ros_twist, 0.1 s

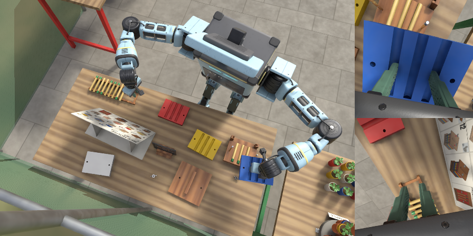R 417 -398 220, 0 0 -100, 100 0 0, 20. L 443 399 216, -9 -5 -99, -38 93 -1, 56. Base. Camera 792 177 1540, -27 -20 -94, -53 85 -3

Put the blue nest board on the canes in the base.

right_twist: {linear: {x: 0.000, y: 0.000, z: 0.000}, angular: {x: 0.00, y: 0.00, z: 0.00}}
right_gripper: {position: 0.020}
left_twist: {linear: {x: -0.123, y: -0.163, z: 0.030}, angular: {x: 0.04, y: -0.12, z: -0.35}}
left_gripper: {position: 0.046}
cmd_vel: {linear: {x: 0.000, y: 0.000}, angular: {z: 0.00}}
